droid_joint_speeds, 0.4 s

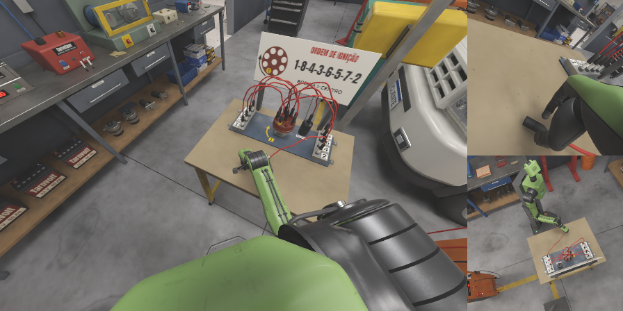R joints -1 5 110 -73 5, 477 -191 32, -1 -4 -100, 100 -6 0, 12, tips 14 28 124, 15 66 125, 7 44 75, -10 40 66. Torso joints 777. Base. Head -18 56. Camera 118 -22 700, 53 -17 -83, -31 -95 0

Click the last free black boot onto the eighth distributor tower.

[-0.01, -0.01, -0.09, 0.10, 0.00, 0.87, 0.000, 0.000, 0.000, 0.000, 0.000, 0.000, 0.000, 0.000, 0.000, 0.000, 0.000, 0.000, 0.000, 0.000, 0.000, 0.000, 0.00, 0.00]
